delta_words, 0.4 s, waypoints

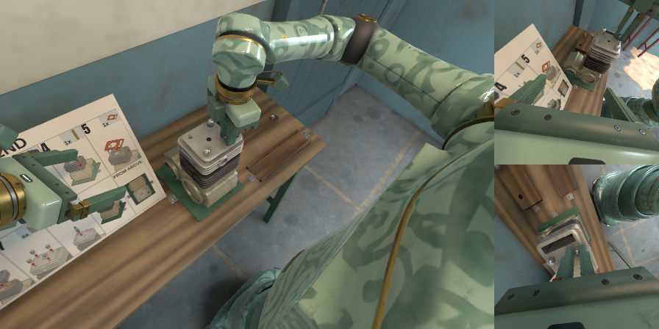R 26 446 361, 0 100 0, 53 0 -85, 12. L -202 434 240, 46 58 67, 83 -1 -56, 110. Base. Camera 1457, 12 83 55, 99 -15 0

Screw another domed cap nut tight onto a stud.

R up 2 ccw 18 open 11 L right 0 open 1 B500500500
